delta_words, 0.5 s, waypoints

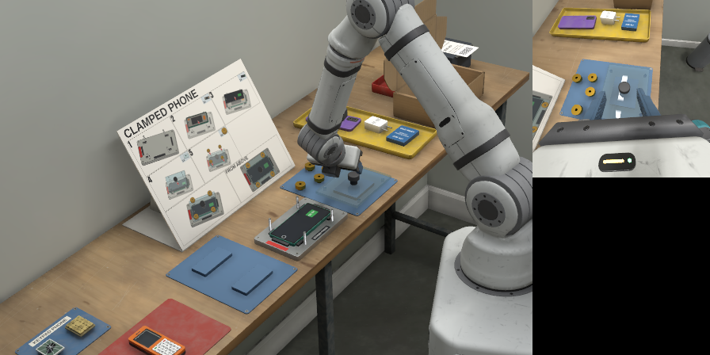R 110 1090 1754, 29 71 64, 92 -1 -40, 56. Base. Camera 1175, -4 53 85, 100 7 0

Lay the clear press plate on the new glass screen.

R right 13 up 1 away 14 tipaway 0 B500500500
